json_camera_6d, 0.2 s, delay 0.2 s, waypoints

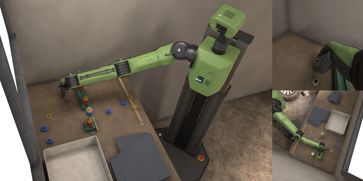R -446 14 1663, -30 70 65, -32 -72 62, 16, tips 15 25 124, 15 69 125, 6 44 74, -10 40 66. Base. Camera 2109, 11 -68 -73
{"arm": {"position": [-0.446, 0.014, 1.663], "rotation": [-0.900, 0.019, -0.436, -0.316, -0.718, 0.620], "gripper": 0.016, "thumb": [0.015, 0.025, 0.124], "index": [0.015, 0.069, 0.125], "middle": [0.006, 0.044, 0.074], "ring": [-0.010, 0.040, 0.066]}, "base": [0.000, 0.000, 0.000]}

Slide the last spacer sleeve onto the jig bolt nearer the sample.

{"arm": {"position": [-0.446, 0.014, 1.663], "rotation": [-0.903, 0.008, -0.429, -0.303, -0.720, 0.624], "gripper": 0.006, "thumb": [0.015, 0.033, 0.124], "index": [0.015, 0.061, 0.125], "middle": [0.006, 0.044, 0.074], "ring": [-0.010, 0.040, 0.066]}, "base": [0.000, 0.000, 0.001]}
